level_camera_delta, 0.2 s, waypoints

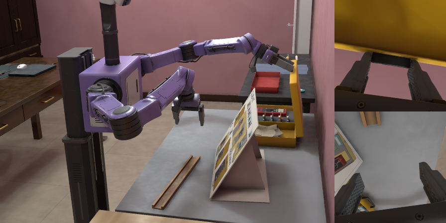R 62 607 1656, 10 93 36, -96 0 27, 90. L 512 461 1893, 86 46 -23, 26 0 97, 60. Base. Camera 756, -1 32 95, 100 4 0

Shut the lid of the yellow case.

R500500500500500500500 L443516516501501506490 B500500500
